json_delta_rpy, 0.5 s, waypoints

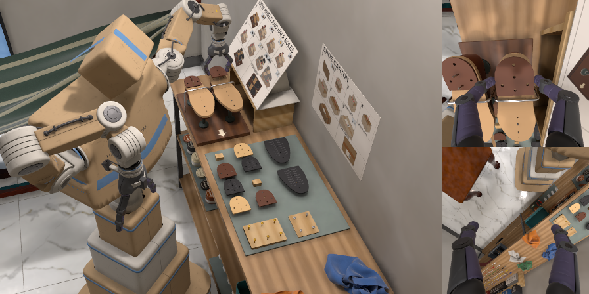R 279 -239 500, 0 0 -100, 0 100 0, 126, tips 0 -74 146, 0 74 147. L -55 750 167, 0 0 -100, 66 75 0, 67, tips 0 41 146, 0 -43 147. Base. Camera 897 -883 1619, -35 61 -72, 86 51 1

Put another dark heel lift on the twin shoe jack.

{"right": {"position": {"x": 0.1, "y": 0.2, "z": 0.0}, "thumb": {"thumb_x": 0.0, "thumb_y": 0.1, "thumb_z": 0.0}, "index": {"index_x": 0.0, "index_y": -0.1, "index_z": 0.0}}, "left": {"position": {"x": 1.3, "y": 1.6, "z": -6.9}, "grip": 0.42, "thumb": {"thumb_x": 0.0, "thumb_y": -3.8, "thumb_z": -0.2}, "index": {"index_x": 0.0, "index_y": 5.6, "index_z": -0.2}}}
